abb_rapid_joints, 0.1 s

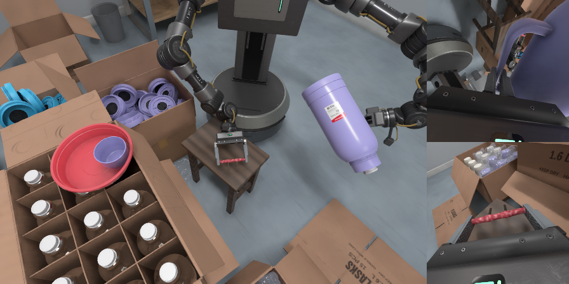R joints 75 7 -134 81 12 -55 -64, 658 -17 449, 85 27 -46, 29 -96 -1, 105. L joints 66 61 -75 71 -72 53 -42, 504 374 593, -2 -88 -47, 60 -39 70, 9. Torso joints 399. Camera 1130 4 1277, -55 -12 -83, -19 98 -1
T_ROB_R: MoveAbsJ [74.6,7.4,-134.0,80.8,11.5,-55.0,-63.5], vmax, fine, tool0;
T_ROB_R: g_MoveTo 105.1;
T_ROB_L: MoveAbsJ [66.3,60.9,-74.7,70.8,-71.5,52.8,-42.4], vmax, fine, tool0;
T_ROB_L: g_MoveTo 8.9;
Set_torso [399.2];

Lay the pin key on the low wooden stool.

T_ROB_R: MoveAbsJ [69.9,7.2,-132.9,75.7,15.9,-52.4,-68.5], vmax, fine, tool0;
T_ROB_R: g_MoveTo 95.5;
T_ROB_L: MoveAbsJ [65.9,61.1,-74.6,70.7,-71.0,53.3,-42.9], vmax, fine, tool0;
T_ROB_L: g_MoveTo 0.0;
Set_torso [401.6];
